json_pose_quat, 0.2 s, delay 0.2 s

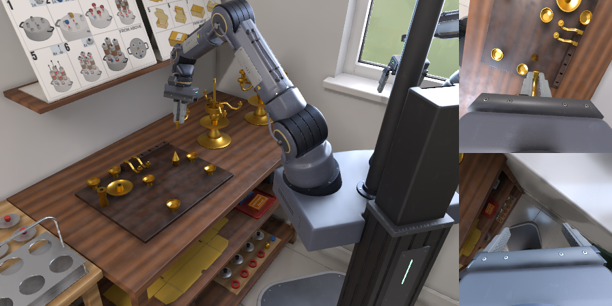R 307 -271 304, 25 -5 -97, -17 -99 0, 110. L 467 465 180, -21 16 -96, 59 81 0, 11. Base. Camera -704 604 799, 81 -23 -54, -25 -97 3
{"right": {"position": [0.307, -0.271, 0.304], "rotation": [0.012, 0.988, -0.086, 0.130], "gripper": 0.110}, "left": {"position": [0.467, 0.465, 0.180], "rotation": [0.128, -0.308, -0.942, -0.044], "gripper": 0.011}, "base": [0.000, 0.000, 0.000]}

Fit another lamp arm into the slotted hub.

{"left": {"position": [0.499, 0.424, 0.199], "rotation": [0.129, -0.006, -0.992, -0.003], "gripper": 0.000}}
